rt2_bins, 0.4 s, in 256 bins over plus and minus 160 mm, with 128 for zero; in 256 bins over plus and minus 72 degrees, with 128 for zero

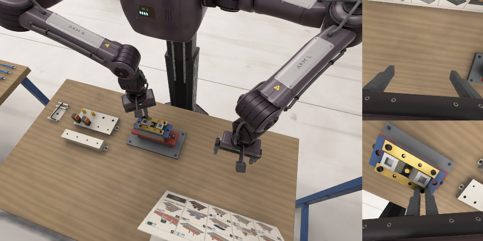R 353 -6 149, 0 -1 -100, 56 -83 1, 9. L 424 362 172, 0 0 -100, 1 -100 0, 110. Base. Camera 709 287 857, -46 -18 -87, -31 95 -3

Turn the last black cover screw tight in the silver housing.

0 128 131 128 128 128 47 211 128 128 128 128 128 128 0 128 128 128
